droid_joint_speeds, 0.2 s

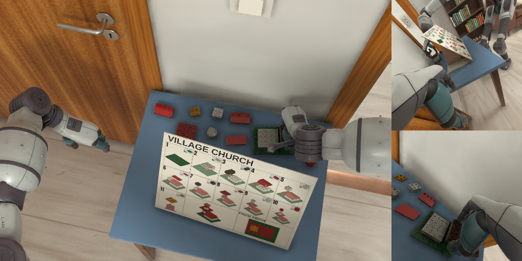R joints 126 60 -111 123 41 -71 93, 691 -258 60, 0 0 -100, 96 -29 0, 36, tips 22 19 153, 22 96 155, 9 56 79. L joints 124 45 -104 63 134 -84 -103, 810 339 95, 0 0 -100, 40 92 0, 50, tips 21 -10 153, 21 -106 155, 9 -54 93. Torso joints 334. Base. Camera 227 138 1449, 37 -8 -93, -28 -96 -2

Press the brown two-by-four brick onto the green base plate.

[-0.13, -0.03, -0.01, -0.04, -0.13, 0.05, 0.06, 0.82, 0.000, 0.000, 0.000, 0.000, 0.000, 0.000, 0.000, 0.000, 0.000, 0.00, 0.00, 0.00, 0.00, 0.00, 0.00, 0.00, 0.58, 0.000, 0.000, 0.000, 0.000, 0.000, 0.000, 0.000, 0.000, 0.000, 0.000, 0.000, 0.000, 0.00]
